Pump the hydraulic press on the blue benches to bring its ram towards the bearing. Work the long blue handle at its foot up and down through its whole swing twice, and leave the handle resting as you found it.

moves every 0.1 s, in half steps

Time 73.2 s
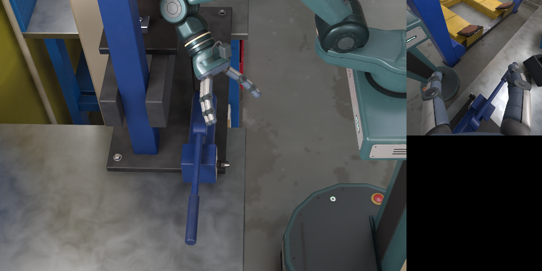C552 R507731450545560434424488437106t500437622i510562623m490562623e531669490

R502498502t500501500i500499500m500499500
R500500498502504502500t500509500i500491500m500491500
R500506492507510504500t500512500i500488500m500488500
R496512481513516507500t500511499i500489499m500489499
R491518469516522510500t500508499i500490499m500490499
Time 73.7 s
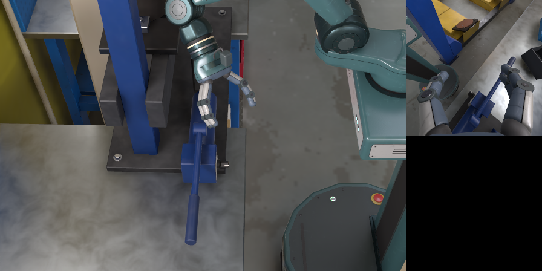C552 R505733446537566434418489443086t500449622i510549623m490549623e534667488

R487522460518526510500t500506500i500489500m500489500
R484522455520526511500t500506500i500488500m500488500
R484522455520526513500t500506500i500488500m500488500
R484524453520526513500t500507500i500495500m500495500
R484524453520526513500t500508500i500495500m500495500
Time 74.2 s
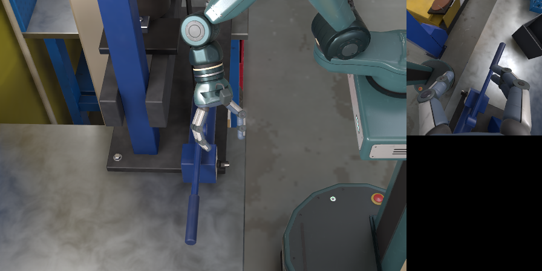C552 R500741433513580442408489463062t500459622i510535623m490535623e539664480

R484524453520528513500t500509500i500496500m500496500
R484524455518528512500t500501500i500499500m500499500
R485526458518526510500t500506499i500492499m500492499
R485528458520526511500t500504500i500498500m500498500
R483530457522526513500t500510499i500493499m500493499
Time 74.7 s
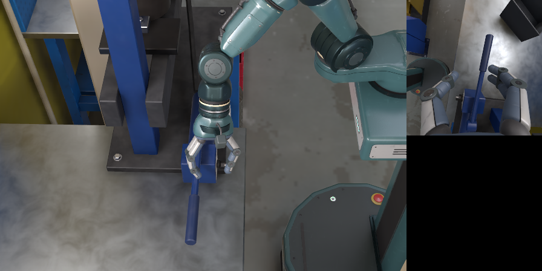C552 R494749421491590458403483485048t500467622i510529623m490529623e541664468

R484532462520528513500t500502500i500502500m500502500
R485532466520528511500
R488528473520526511500
R489524477518526512500
R493516484514522511500
